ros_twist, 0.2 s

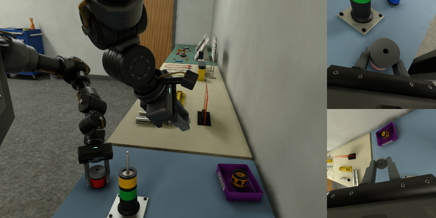R 539 -99 297, 67 23 -71, -27 -81 -52, 26. L 344 89 21, -2 -79 -62, -100 3 0, 49. Base. Camera 312 -558 528, 33 87 -37, 94 -34 4

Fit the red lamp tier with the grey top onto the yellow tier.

right_twist: {linear: {x: 0.000, y: 0.000, z: 0.000}, angular: {x: 0.00, y: 0.00, z: 0.00}}
right_gripper: {position: 0.000}
left_twist: {linear: {x: 0.001, y: 0.000, z: -0.002}, angular: {x: 0.00, y: 0.00, z: 0.00}}
left_gripper: {position: 0.039}
cmd_vel: {linear: {x: 0.000, y: 0.000}, angular: {z: 0.00}}
